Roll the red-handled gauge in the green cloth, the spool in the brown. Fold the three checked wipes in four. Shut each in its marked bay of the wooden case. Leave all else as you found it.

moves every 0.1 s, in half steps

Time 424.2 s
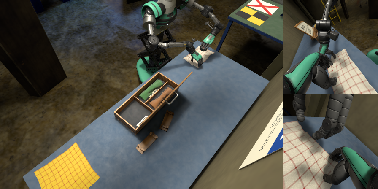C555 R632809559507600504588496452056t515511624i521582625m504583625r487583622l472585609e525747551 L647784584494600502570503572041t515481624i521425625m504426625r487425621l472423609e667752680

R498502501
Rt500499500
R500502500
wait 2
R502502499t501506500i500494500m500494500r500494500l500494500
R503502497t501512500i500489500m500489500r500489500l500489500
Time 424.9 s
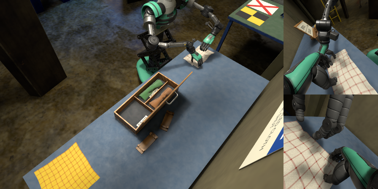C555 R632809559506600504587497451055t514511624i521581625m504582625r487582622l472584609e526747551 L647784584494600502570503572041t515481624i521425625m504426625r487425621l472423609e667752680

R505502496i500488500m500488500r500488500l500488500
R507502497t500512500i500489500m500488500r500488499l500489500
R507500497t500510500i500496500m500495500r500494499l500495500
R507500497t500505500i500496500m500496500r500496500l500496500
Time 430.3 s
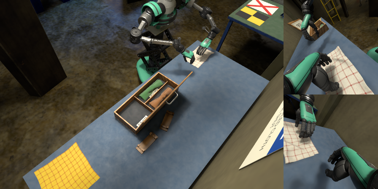C555 R606785540517598497597482481023t515528624i521566625m504566625r487566621l473568609e491733555 L644798586495600500570503572070t515496624i521411625m504411625r487410621l472408608e665758683

L494530502
L496530501
L498528501
L498524501
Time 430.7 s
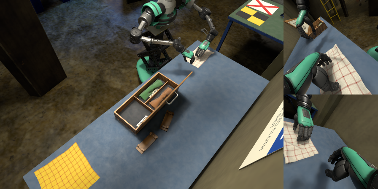C555 R606785540517598497597483481023t515528624i521566625m504566625r487566621l473568609e491733555 L643804586495600500570503572070t515496624i521411625m504411625r487410621l472408608e664761684

L498518501
L498510501
L500504500
hold
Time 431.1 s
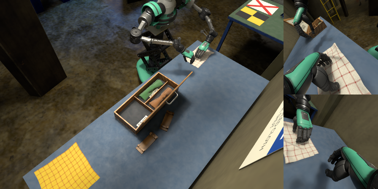C555 R606785540517598497597482481023t515528624i521566625m504566625r487566621l473568609e491733555 L643806587495600500570503572070t515496624i521411625m504411625r487410621l472408608e664762684

hold
hold
L500502500
L500510500
L498514501
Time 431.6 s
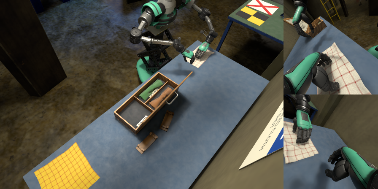C555 R606785540517598497597482481023t515528624i521566625m504566625r487566621l473568609e491733555 L643808587495600500570503572070t515496624i521411625m504411625r487410621l472408608e663762684

L498512501
L500510500
L500512500
L500510500t501498501
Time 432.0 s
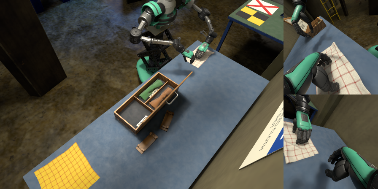C555 R606785540517598497597482481023t515528624i521566625m504566625r487566621l473568609e491733555 L643808586496600500570503572072t515497624i521411625m504411625r487410621l472408608e663763684

hold
hold
Lt500497501
Lt500496501
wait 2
Li500503500m500501500r500504500l500504501
Lt500491500i499506500m500503500r500506500l500506501
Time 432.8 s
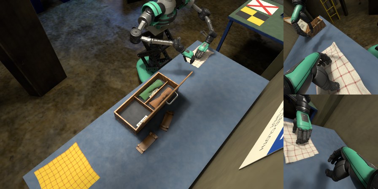C555 R606785540517598497597482481023t515528624i521566625m504566625r487566621l473568609e491733555 L643808586496600501570502572071t515497625i521411625m504411625r487411621l472409608e663763684

L501510502500500500500t501485500i499509501m500504500l500506501
L501508502502500499500m500504500r500504500
L498508501502500499500t500488500i500504500m500504500r500504500l500503500
L497508500t500493500m500505500r500505500l500504500
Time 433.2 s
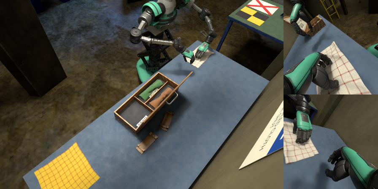C555 R606785540517598497597482481023t515528624i521566625m504566625r487566621l473568609e491734555 L643808586498600502569500572058t515489625i520419626m504414625r487417622l473415609e663762683

Lt500497499i500502499m500505500r500505500l500505500
Lm500505500r500505500l500505500
Lt500498500
Li500501500m500504500r500503500l500503500
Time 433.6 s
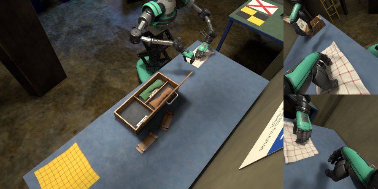C555 R606785540517598497597482481023t515528624i521566625m504566625r487566621l473568609e491733555 L643808586497600501569501572055t515489625i521421625m504417625r487424622l473422609e663762683

Lt500499500r500502500
Lm500503500r500502500l500502500
hold
Lm500503500
Lr500501500
L503508503503500500500t501490500i500505500m500505500
Lt502475496i500512498m500509499l500501500
Lt503461490i500519496m500513498
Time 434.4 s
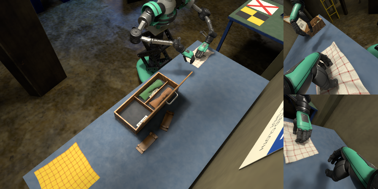C555 R606785540517598497597482481023t515528624i521566625m504566625r487566621l473568609e491733555 L643808586497600502570500572044t515483624i521426625m504421625r487426622l473424609e663762683

L501510502t504461487i500521495m500515497r500504500l500504500
Lt503474490i500517496m500514498r500507500l500507500
L503506503502500499500t501487495i500513497m500513499r500510500l500510500
Lt501488495i499514496m500510499r500509500l500509500
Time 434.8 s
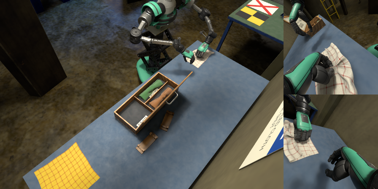C555 R606785540517598497597482481023t515528624i521566625m504566625r487566621l473568609e491733555 L643809586497600502570500572000t518452617i521440623m504437622r488433622l473431609e663762683

Lt501486494i499516495m500508499r500508500l500508500
L501508502t501484492i499518494m500508498r500506500l500506500
Lt502483492m501508498r500505500l500505500
Lt502482491i499519493m501508498r500504500l500504500
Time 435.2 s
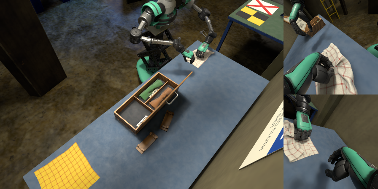C555 R606785540517598497597482481023t515528624i521566625m504566625r487566621l473568609e491733555 L643809586497600502570500572000t517453618i521441624m504442623r488442622l473440609e663762683

Lt502481490i499520492m501509497r500504500l500504500
Lt502480489i500521492r500503500l500503500
L503508503m500509497r500503500l500503500
L501508504t502479488i499522491m500509496
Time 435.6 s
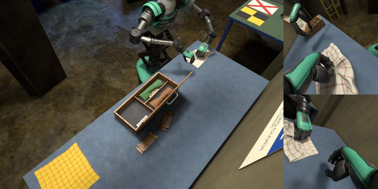C555 R606785540517598497597482481023t515528624i521566625m504566625r487566621l473568609e491733555 L643809586497600502570500572000t519452618i527444624m505444623r487446622l473444610e663762683

Lt501479488i492519492m500509497r500502500l500503500
R500498500 Lt502479489r500502500
Lr500502500l500502500
L503510503t502478488i491517492m501510496r500502500l500502500
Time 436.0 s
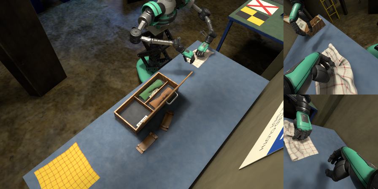C555 R606784540517598497597482481023t515528624i521566625m504566625r487566621l473568609e491733555 L643809586497600502570500572000t517450619i528446624m504445624r487448622l473447610e663762683

Li491518492r500502500
Li491519492m501511496r500502500l500502500
L501508502t503478487i492520491
Lm500511495
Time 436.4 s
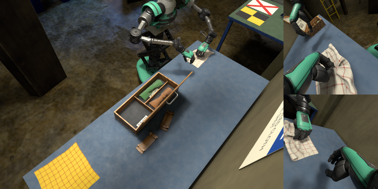C555 R606784540517598497597482481023t515528624i521566625m504566625r487566621l473568609e491733555 L643808586498600502570500572000t516450619i524446625m504445625r487450622l473449610e663762683

Lt504477486i494521490m500512495r500501500l500501500
Li496522490
Lr500501500
Lt506476486i498523489r500501500
Lr500501500l500501500
hold
Li498523489
Lt506479488i498520491m502510495r500498500l499499500
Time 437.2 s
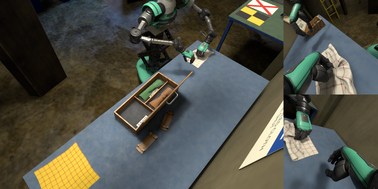C555 R606784540517598497597482481023t515528624i521566625m504566625r487566621l473568609e491733555 L643808586498600502570500572000t513451619i522445626m502445625r487452622l473450610e663762683

Lt503501501i499501499m501493501r498482503l496489503
Lt501535507i499473502m501471502r498463503l496467501
Lt501551505i500460500m501460500r500461501l499460498
Lt503555501i499458498m501461499r501466497l502469495
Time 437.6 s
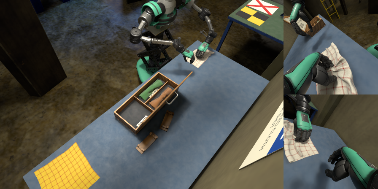C555 R606784540517598497597482481023t515528624i521566625m504566625r487566621l473568609e491733555 L643808587498600502569500572051t515486626i522422628m503418626r486416625l469415611e663762683

Lt501531498i498462495m502470497r502479496l502484496
Lt500516497i498475494m502479497r501491497l503491496
Lt501507498i499492498m501484497r501498499
Lt500504498i501506501m500490498r500501500l501495498
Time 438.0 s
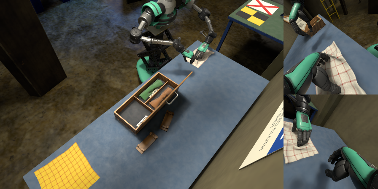C555 R606785540517598497597482481023t515528624i521566625m504566625r487566621l473568609e491733555 L643809586498600502570500572096t516508623i520393622m505394623r488402621l473405607e663762683

L501504502t499497500i501512503m499501501r500504500l499500500
Lt499488502i501513503m499511503r500506500l499502501
Lt500483503i500511503m499513503l500504501
Lt500488502i500507501r500503500
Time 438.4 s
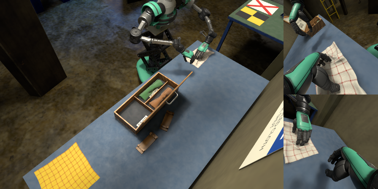C555 R606784540517598497597482481023t515528624i521566625m504566625r487566621l473568609e491733555 L643809586498600502570500572081t515499625i521407626m504400624r488408621l472407608e663762683

Lt500495501r500502500l500502501
Lt500499500i500500499
L501506502i500499500r500502500l500501501
L503504503t500501500
L503504503r500502500l500501500
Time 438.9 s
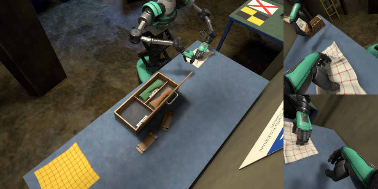C555 R606785540517598497597482481023t515528624i521566625m504566625r487566621l473568609e491733555 L643808586498600502570500572078t515498625i521407626m504402625r488410621l472408608e663762683

hold
hold
Lt500501500
Li500499500
hold
Lt500502500
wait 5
Lt500501499
hold
hold
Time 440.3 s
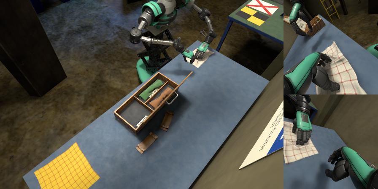C555 R606785540517598497597482481023t515528624i521566625m504566625r487566621l473568609e491733555 L643808586497600502570500572080t515500625i521407626m504403625r488411621l472409608e663762683

hold
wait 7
L503500503
L503494503
L501486502
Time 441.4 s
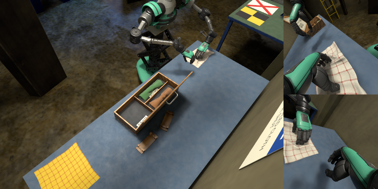C555 R606785540517598497597482481023t515528624i521566625m504566625r487566621l473568609e491733555 L643808587497600502570500572080t515500624i521407626m504404625r488411621l472409608e663762683

L500476500t500503500i500497500m500499500r500492500l500494498
L500468500l500493498
L500464500
L500462500
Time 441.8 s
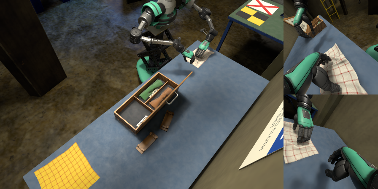C555 R606785540517598497597482481023t515528624i521566625m504566625r487566621l473568609e491733555 L643802587498600503570500572084t515503624i521404626m504404625r488404621l472403606e664760683

L500464500
L500466500
L500472500
L500478500
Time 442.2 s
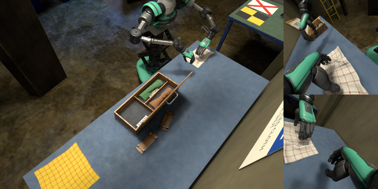C555 R606785540517598497597482481023t515528624i521566625m504566625r487566621l473568609e491733555 L643796586498600503570500572085t515503624i521403626m504404625r488403621l473404606e665758682

L500488500
L500494500
hold
hold
hold
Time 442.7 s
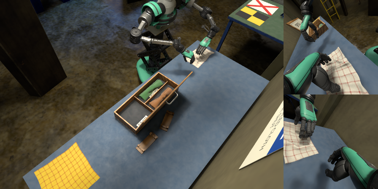C555 R606785540517598497597483481023t515528624i521566625m504566625r487566621l473568609e491733555 L643794586498600503570500572085t515503624i521403626m504404625r488403621l473404606e665757682

R505500503500496500500t500494500i500507500m500506500r500507500l500507500 L497500503t500494500i500505500m500506500r500507500l500505502
R513500507500492503500t500488500i500512500m500512500r500512500l500512500 L495500504t500488500i500510500m500512500r500512500l500511503
R526502513500484503500t500488500i500513500m500512500r500512500l500512500 L494500505t500488500i500511500m500512500r500513500l500512502
R538502518498478504500i500508500m500508500r500508500l500508500 L491502508t500488500i500510500m500512500r500513500l500511500
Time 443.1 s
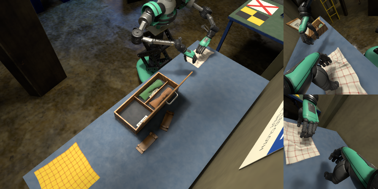C555 R610785541516599498598484489046t515517624i521578625m504577625r487578622l472580609e494734553 L642794587498600503570500572063t515492624i521414626m504415625r488415621l473417610e665758683

R549502522499472506500t500496500 L489502512t500489500i500511500m500512500r500512500
R554502526499468506500 L487502513t500489500i500511500m500512500r500511500l499508499
R557502526499466506500 L487502513t500490500i500511500m500505500r500505500l499505500
R555504527499466506500e574500487 L487502513498500501500t500497500i500506500m500504500r500503500l500504500
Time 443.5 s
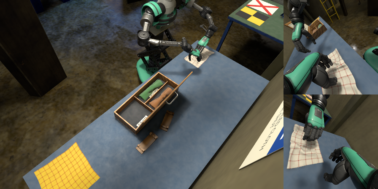C555 R621786547512599501599488512050t515514624i521579625m504579625r487580622l472582609e507736550 L639795590498600503570500572038t515480624i521427626m504426625r488427621l472425609e666758685

R557502526499466506500e575502491 L487502513t500497500i500503500
R555502527498466507500 L487502513i500503500l500501500
R555506530498466507500 L484506513t501490498i500506498m500503499
R555506533498466504500 L486508511t500499500i500500499m500501500
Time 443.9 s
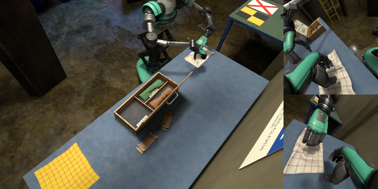C555 R632787553507600502593493536050t515514624i521579625m504579625r487580622l472582609e523737549 L637796592497600502570500572029t515475624i521432625m504429625r488428621l473426609e666759688

R555510536498468504500 L488508510i500498500
R553514540499472506500 L488510510m500499501
R551518544499474506500 L489512509
R551520547500474503500e572506519 L492514509
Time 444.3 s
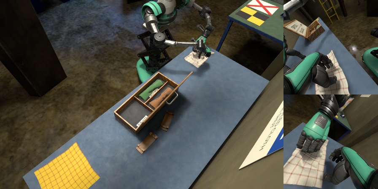C555 R643790561502600503584496554050t515514624i521579625m504579625r487580622l472582609e539740552 L634798594497600502570500572034t515477624i521429625m504429626r488428621l472426609e665760689

R548520546500474503500 L492516506
R546520545498474504500 L492516506
R544530542498478504500 L494516505
R541538539500484503500 L494516505
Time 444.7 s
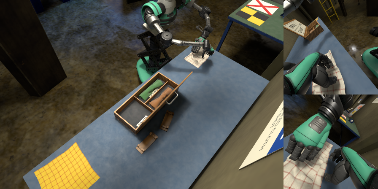C555 R652796570499600503573499568050t515514624i521579625m504579625r487580622l472582609e553741557 L633801595497600502570500572034t515478624i521429625m504429626r488428621l472426609e665761691

R530544530 L494516502
R519544521 L494512502
R512534511499500498500 L497508503
R508520507 L497506503
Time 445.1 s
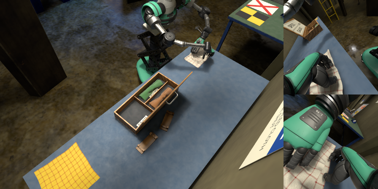C555 R656803574499600503572499569050t515514624i521579625m504579625r487580622l472582609e560746562 L632804596497600502570500572034t515478624i521429625m504429626r488428621l472426609e665762691

R503508503
hold
R500500500
hold
L500500500
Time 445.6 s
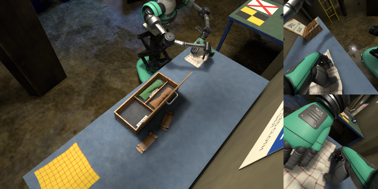C555 R656804574499600503572499569050t515514624i521579625m504579625r487580622l472582609e560746562 L632804596497600502570500572034t515478624i521429625m504429626r488428621l472426609e664763692

R500506503 L500506500
R500516503 L500514500
R501522504 L498520501
R501522504 L498520501
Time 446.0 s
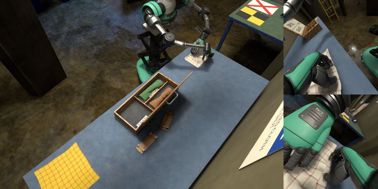C555 R656807574499600503572499569050t515514624i521579625m504579625r487580622l472582609e560748563 L632807596497600502570500572034t515478624i521429625m504429626r488428621l472426609e664764692

R499522506 L500518503
R498520504 L500518503
R500516503 L500516503
R498514501 L501514502
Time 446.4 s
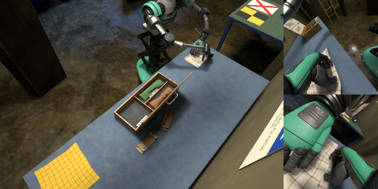C555 R656809575499600502572499569050t514514624i521579625m504579625r487580622l472582609e561749564 L632808596498600501570501572034t515478624i521429625m504429625r488428621l472426609e664764692

R500512500 L501510502
R500510500t502501501 L501508502
R498508501i501501500m500501501
Rt502502501i501502500
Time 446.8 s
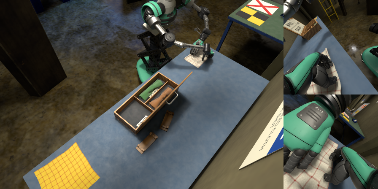C555 R657809575499600502572499569050t514513624i521578625m504579625r487580622l472582609e561749564 L632808596498600502570501572034t515478624i521429625m504429625r488428621l472426609e664764692

hold
L501508502t501499500
hold
Rt503502500m500502500
hold
R500508500500500503500 L501506502502500499500
L500506500503500497500m500499500
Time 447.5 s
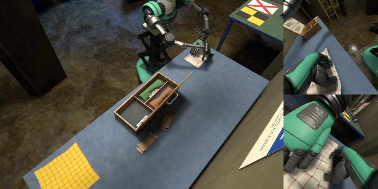C555 R656809575498600502572500569050t515514625i522580625m504579625r487580622l472582609e561749564 L632808596498600502570500572034t515478624i521429625m504429625r488428621l472426609e664764692

R500506500500500503500i499500500 L500506500504500499500
Rt503502500 L501506502
Ri499500501 Lm500499501
L501506502502500499500
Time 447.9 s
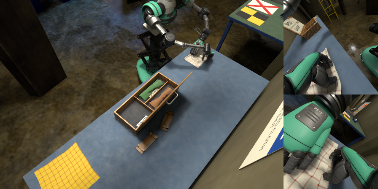C555 R656809575498600502572500569049t517516625i521580626m504579625r487580622l472582609e561749564 L632808596498600503570499572034t515478624i521429625m504429625r488428621l472426609e664764691

Rt500500499
Rt498499500
R500508500
hold
Rt499502500i500497500m500499501r500498500 Lt500498500i500502500m500500501r500501500l500502500
Rt499505499i500494499m500495500r500495500l500496500 Lt500495500i500505500m500504501r500504500l500505500
